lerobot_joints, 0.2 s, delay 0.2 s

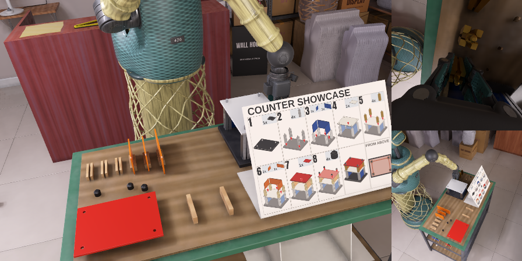R joints 128 -16 38 100 -37 -35 -12, 611 215 837, 0 0 -100, 99 -17 0, 22. Torso joints 611. Camera 1474 -425 1491, -78 29 -56, 39 92 -8
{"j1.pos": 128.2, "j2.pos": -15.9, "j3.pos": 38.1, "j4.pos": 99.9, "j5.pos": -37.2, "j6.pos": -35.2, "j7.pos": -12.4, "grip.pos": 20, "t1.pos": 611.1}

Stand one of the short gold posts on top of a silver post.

{"j1.pos": 131.0, "j2.pos": -14.1, "j3.pos": 40.1, "j4.pos": 100.5, "j5.pos": -35.9, "j6.pos": -38.1, "j7.pos": -13.4, "grip.pos": 12, "t1.pos": 611.3}
